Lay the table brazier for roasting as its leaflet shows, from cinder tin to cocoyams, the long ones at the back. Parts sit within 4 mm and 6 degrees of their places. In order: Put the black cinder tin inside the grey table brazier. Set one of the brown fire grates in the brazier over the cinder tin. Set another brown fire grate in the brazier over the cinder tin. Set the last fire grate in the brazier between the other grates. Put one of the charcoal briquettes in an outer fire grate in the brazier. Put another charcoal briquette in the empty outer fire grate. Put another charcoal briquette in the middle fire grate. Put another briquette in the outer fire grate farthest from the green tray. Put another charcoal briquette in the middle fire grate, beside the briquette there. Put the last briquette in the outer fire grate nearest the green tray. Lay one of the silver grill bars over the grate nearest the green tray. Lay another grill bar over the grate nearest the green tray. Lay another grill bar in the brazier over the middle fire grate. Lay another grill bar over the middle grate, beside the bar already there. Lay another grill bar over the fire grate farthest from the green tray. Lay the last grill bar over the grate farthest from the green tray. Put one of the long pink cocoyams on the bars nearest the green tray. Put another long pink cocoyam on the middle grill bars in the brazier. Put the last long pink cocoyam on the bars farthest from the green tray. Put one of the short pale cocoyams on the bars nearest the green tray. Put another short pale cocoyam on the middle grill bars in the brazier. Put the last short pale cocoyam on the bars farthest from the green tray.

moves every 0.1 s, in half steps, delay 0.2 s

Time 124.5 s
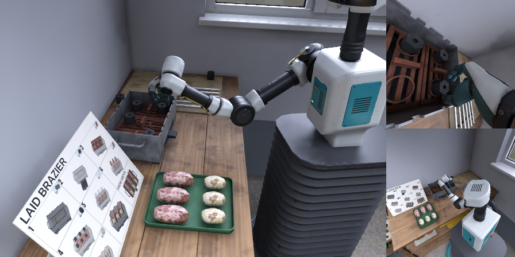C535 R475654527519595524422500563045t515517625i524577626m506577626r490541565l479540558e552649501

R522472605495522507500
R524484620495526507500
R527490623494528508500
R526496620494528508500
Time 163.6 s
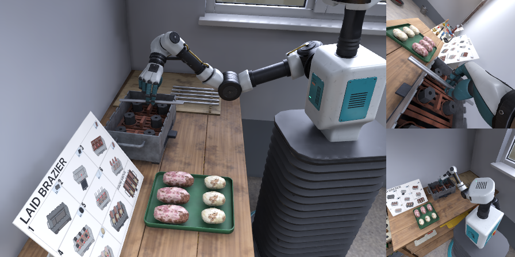C535 R466645497484596476487474404007t515536625i523557625m507558625r490542556l478541551e544637525

R458518412497502503500
R469518436
R484512467
R494504489
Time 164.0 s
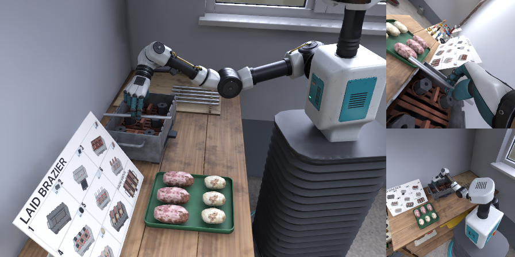C535 R456649477483595474487472405007t515536625i523557625m507558625r490542556l478541551e541626514

R501498498
hold
hold
hold
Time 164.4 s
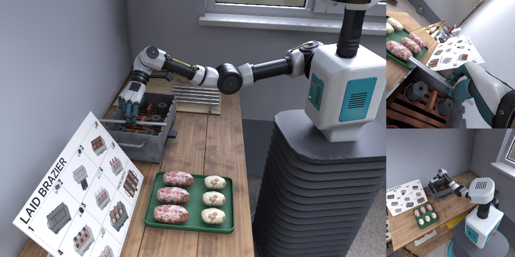C535 R454650475483595474486471405007t515536625i523557625m507558625r490542556l478541551e541624513

hold
Rt502515495i499493498m499494497r500501500
R506494501
hold
R506496501
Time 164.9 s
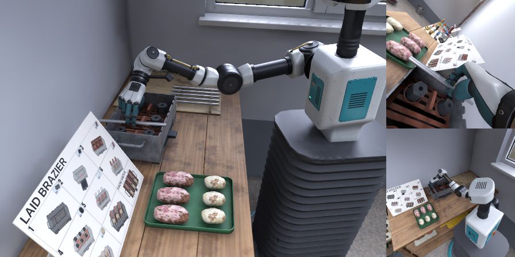C535 R454650475482595474486471405007t515536625i524557626m506558625r490543556l478541551e541624513

hold
hold
hold
R505506498499502502500
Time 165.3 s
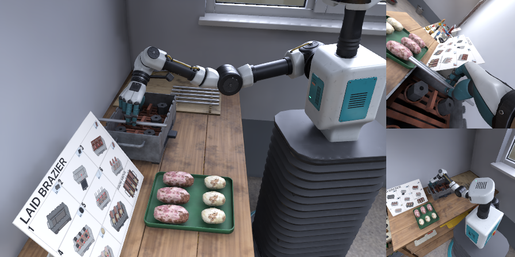C535 R454650475482595474486471405007t515536625i524557626m506558625r490543556l478541551e541625514

R505518498
R505524498
R503520499
R504516500
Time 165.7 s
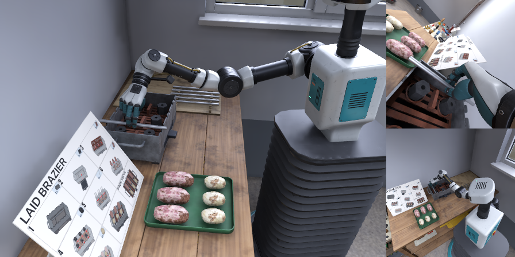C535 R454654475482595473485471406007t515536625i524557626m506558625r490543556l478541551e542628514

R504514500
R503506497
R503502497
hold
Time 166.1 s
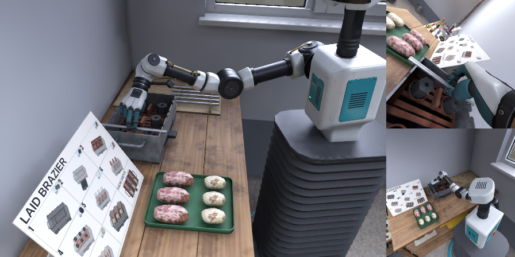C535 R454657475482595473486471406007t515536625i524557626m506558625r490543556l478541551e542629514

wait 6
R503500497t501508498i500496499m500497499
Rt500499500i500499500m500499500
Rt500498500i500502500m500502500
R504498500t500496500i500504500m500504500
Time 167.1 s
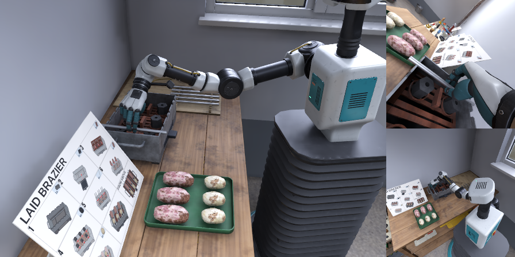C535 R454657475481595473486471406008t515535625i524557626m506558625r490543556l478541551e542629514

Rt500496500i500507500m500506500r500499502l500499501
Ri500505499m500503500r500500504l501497503
Ri500502499r500499504l501498505
Rt500500499
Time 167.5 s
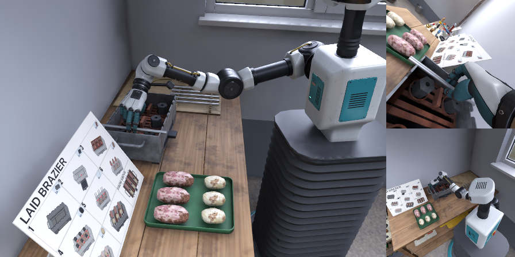C535 R454658475482595473486471406018t515531625i524563626m506563625r490542558l478540552e542629514

R503490497r500497504
R503476497r500498504l500501503
R507462503r500499505
R513452515502500501500r500500502l500500502
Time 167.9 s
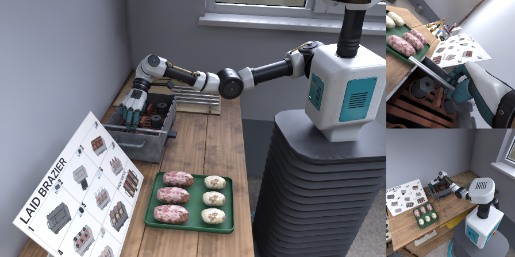C535 R454657475482595473485471406018t515531624i524563625m506563625r490540562l479539556e542629514

R526454540r500500501l500500501
R543458567504500500500l500500501
R557470590507500499500
R563474597507500499500
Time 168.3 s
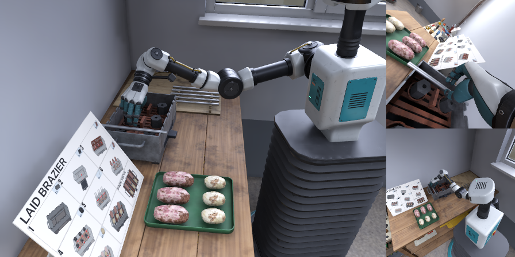C535 R457649479481595474486471405018t515531624i524563625m506563625r490540565l478540559e543633517

R565480600507500499500l501499501
R565484602507498499500
R565486602508498497500
R563488601508498497500
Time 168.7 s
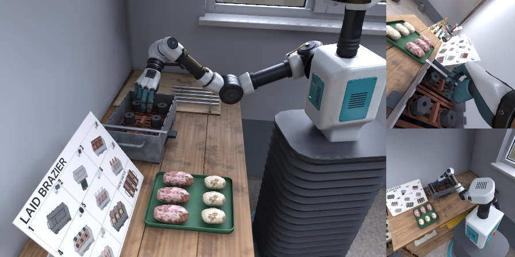C535 R470645501481596479485476404018t515531624i524563625m506563625r490540566l479539560e548644530

R564490600508498497500
R565496602510498498500
R565500602510498498500
R563508601510496498500
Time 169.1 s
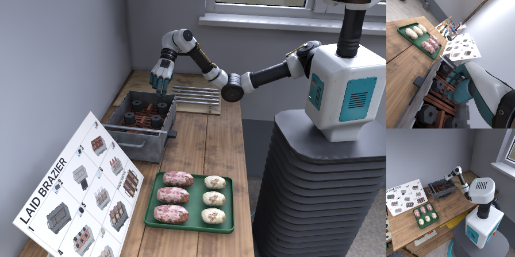C535 R481644518482597484486481403018t515531624i524563625m506563625r490540566l479539560e553648548

R562516599512496497500
R561530596515494496500
R557544590517494496500
R552558586517494496500
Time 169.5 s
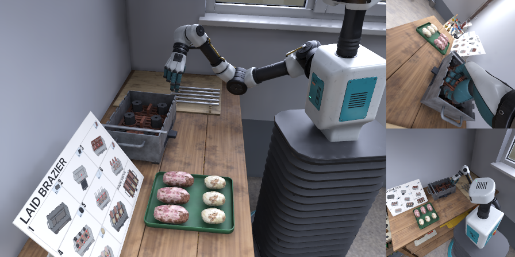C535 R492646538484598491488489401018t515531624i524563625m506563625r490540566l479539560e564649568

R547566582517496496500
R544570580517498496500
R540572578516500498500
R540576578515502500500
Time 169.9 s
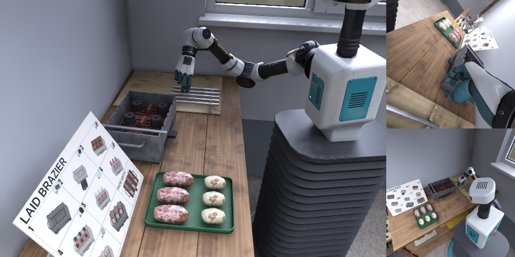C535 R502658554486599501491500400018t515531624i524563625m506563625r490540566l479539560e578648582

R534572567513502499500
R527560549509502500500
R514542528
R506520511
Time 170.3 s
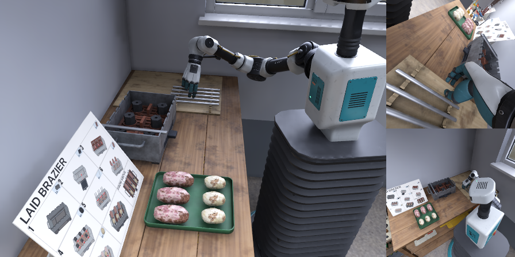C535 R509672569487599510490509401018t515531624i524563625m506563625r490540566l479539560e590645592

R504504502502500501500
hold
hold
hold
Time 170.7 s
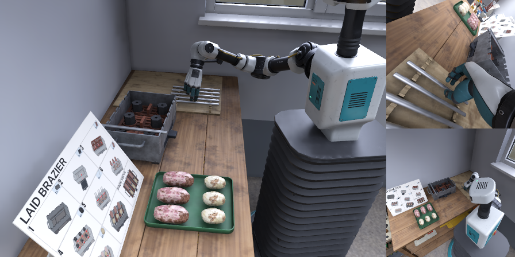C535 R510677572487598511490510401018t515531624i524563625m506563625r490540566l479539560e592645593

R501496498
hold
R501506498t500498500i500502500m500502500
R501520498
R503532499
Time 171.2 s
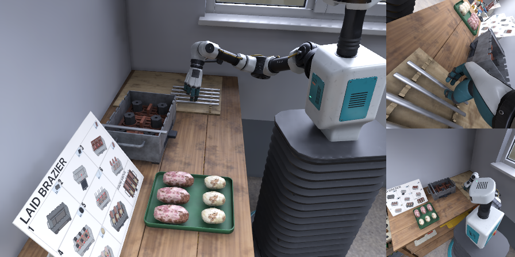C535 R510677572487598512490510401018t515530624i524563625m506563625r490540566l479539560e592646592

R503532499
R503522499
hold
hold
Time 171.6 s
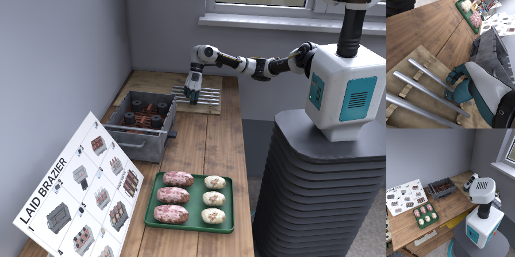C535 R510683572487598512490510401021t514529624i524565625m506565625r490540566l479539560e593649591

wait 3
R501496498
R499494497
hold
hold
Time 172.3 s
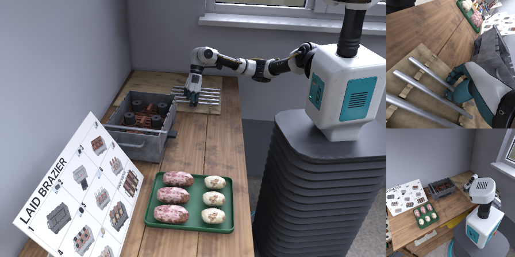C535 R510684572487598512490510401022t514529624i524565625m506565625r490540566l479539560e592649590

hold
Rt501505500i500496500m500496500
hold
Ri500496500m500496500
Rt500503500i499496500m500496500
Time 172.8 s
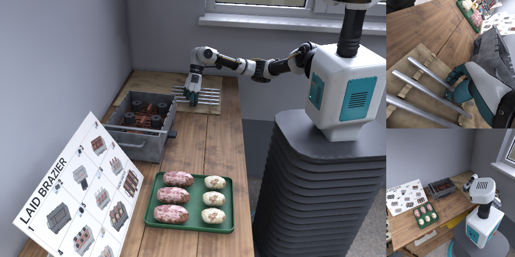C535 R509683571487598512490510401015t515532624i524562625m506562625r490540566l479539560e592649590

Rt500503500i500496500m500496500
Rt500503500i500496500m500495500
Rt500499500m501500500
Rt500504499m500499499l500500499
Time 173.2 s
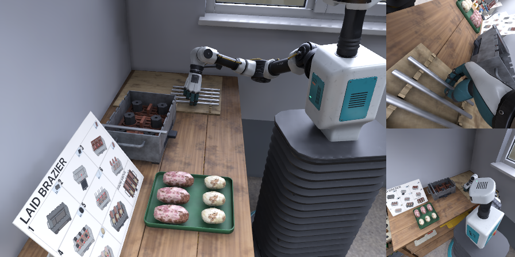C535 R509683571487598512490510401010t515534624i524558625m506558626r490540566l479539560e592649590

Rt501510497i499497499m500497498r500501498l500500498
Rt501514496i498495498m499494498r500500497l501500497
R503494499t501512496m500495498r500500497
R503484499t501512496i499494497m500493497r500500497l501500497
R501468498500502500500r500500497
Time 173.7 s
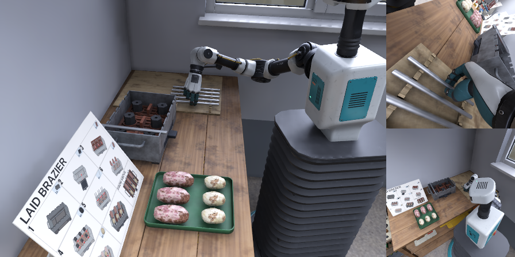C535 R509683572487598512490510401007t515536624i523558625m506558625r490540563l479539557e592649590

R492444488498504499500i499493498r500500497l500500498
R483426473496504500500i499494498r500500497l500500498
R470412454491508500500
R460406441488510502500r499501498l500501498
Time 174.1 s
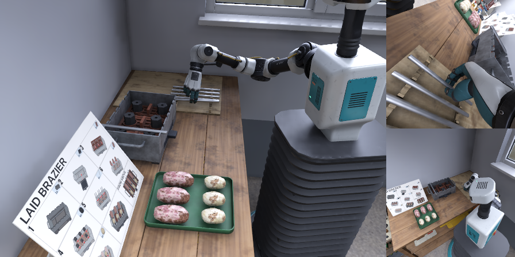C535 R508675570488599511488509401007t515536624i524558625m507558625r491540560l479539554e589647590

R455404433486512503500
R452406429486512503500
R451412427486512503500r500501499l500501499
R450420424486508503500
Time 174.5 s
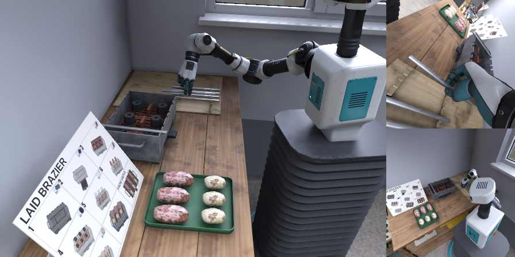C535 R499658558487599503481501402007t515536624i524558625m507558625r490541558l479540552e576648581

R448434414488506503500
R445446406488502502500t502512496r500501499l500501499
R442464397490500502500
R441474394490498502500
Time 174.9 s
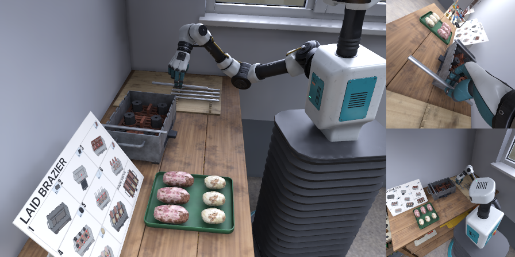C535 R489646542486599495476492403007t515536624i524558625m507558625r490541557l478541552e561647565

R442486392492498503500
R442492392494496504500
R442498392494496504500
R444500393494494504500
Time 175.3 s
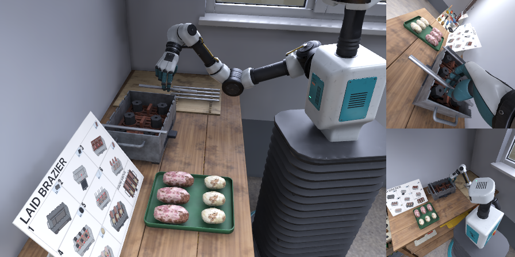C535 R477643522485598489478486403007t516536624i524558625m507558625r490542556l478542551e550645544

R444504393495494502500
R444508393495494502500
R443512395494496504500
R445516400496496505500
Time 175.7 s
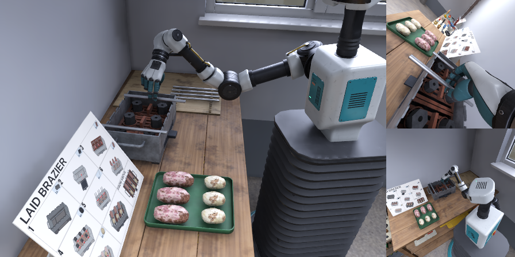C535 R467644504485598485482483403007t516536624i524558625m507558625r490542556l478542551e544637527

R457520418497496503500
R469520441498496504500
R485514469
hold
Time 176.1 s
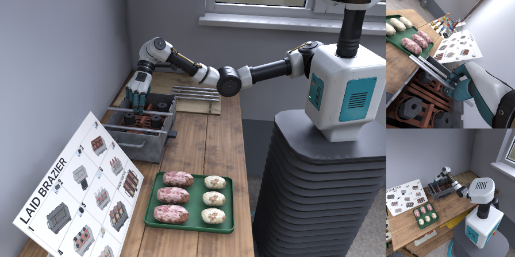C535 R457648486485597482485480403007t516536624i524558625m507558625r490542556l478542551e541626517

hold
hold
hold
hold
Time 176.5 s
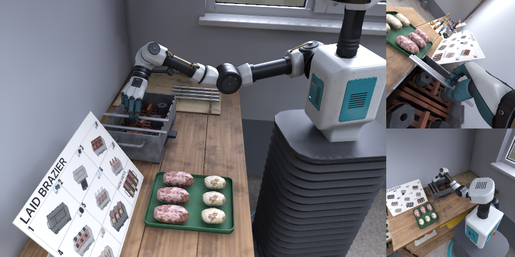C535 R455650484483597482486480403007t516536624i524558625m507558625r490542556l478542551e541625516

hold
hold
R505494498
hold
R505496498
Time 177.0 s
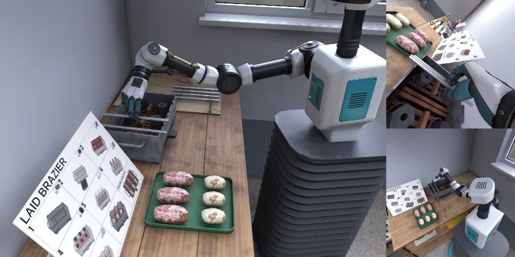C535 R455650484483597482486480403007t516536624i524558625m507558625r490542556l478542551e541625516

hold
hold
hold
R503504499499498502500
R503516499500496504500
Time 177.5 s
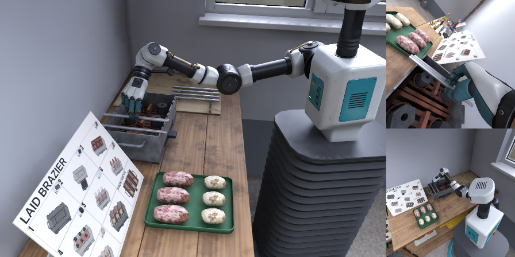C535 R455650484483597482486480403007t516536624i524558625m507558625r490542556l478542551e541626516

R504524500500496504500
R505520498
R505516498
R503512497
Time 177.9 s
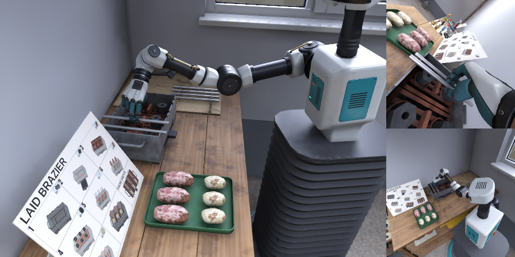C535 R455655484482597482488479403007t516536624i524558625m507558625r490542556l478542551e542628516

R503508497t500512496r499501499
hold
hold
hold
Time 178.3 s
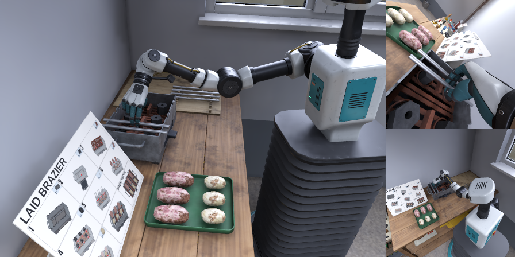C535 R455657484481597481488479403007t516536624i524558625m507558625r490542556l478542551e542629516

R504498500t500506498i499497499m499497498
Rt501500500i500499500m500499500
Rt500498500i500502500m500502500
Rt500497500i500504500m500504500
Rm500503500
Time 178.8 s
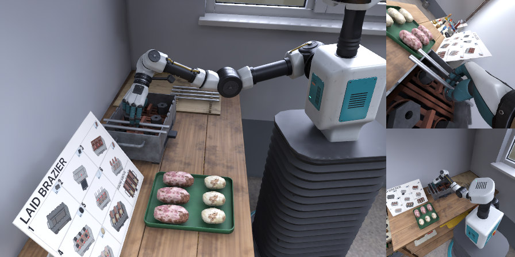C535 R455657484481596481488479403009t516534624i524559625m507558625r489543556l478542551e542629516

Ri500502500m500503500r500500501
Rt500499500r500499502l500499501
Rr500498506l501498505
R503488497r500499504l501499504
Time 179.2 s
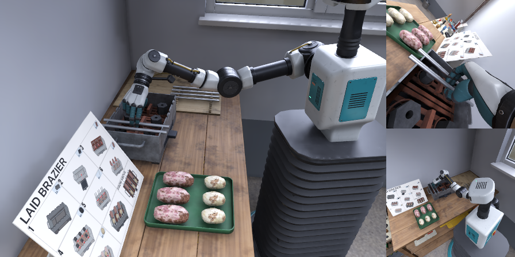C535 R455657484482597482488479403015t515532624i524562625m507562625r490543556l478542551e542629516

R503476497i500501500r500499506l501498504
R507462505r500499505l501498503
R514454517502500501500
R527454542l500500502
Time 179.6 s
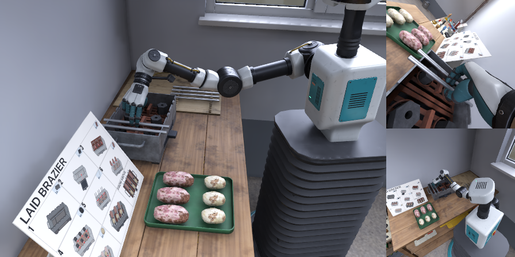C535 R455655484482597482488479403016t515532624i524562625m507563625r490540563l479539556e542628516

R544462569503502499500r500500501
R556472592505504498500
R561480601505504498500l500501501
R561486601505502498500
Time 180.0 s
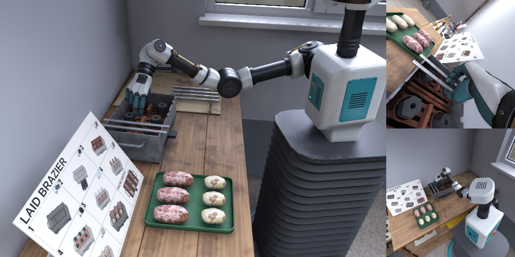C535 R461648493481597483487481403016t515532624i524563625m507563625r490540566l478538559e544636523

R561490601505502498500
R561492601505502498500
R563492601507502499500
R561494601507502499500
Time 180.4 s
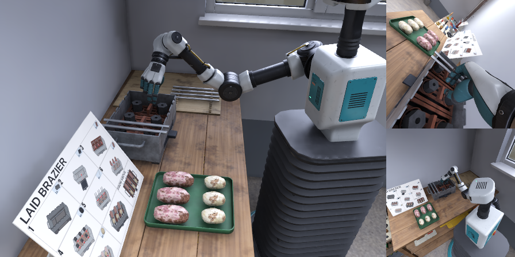C535 R472645513481597487485484402016t515532624i524563625m507563625r490540566l478539559e549644538

R561498601508500497500
R559502600508500497500
R559508600511498496500
R558520597512496497500
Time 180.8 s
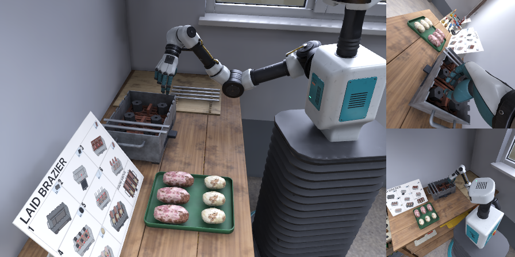C535 R483645532482598492484489402016t515532624i524563625m507563625r490540566l478539559e557647557

R555536594515494496500
R553550588515494496500
R550558585513494495500
R549562582512496497500
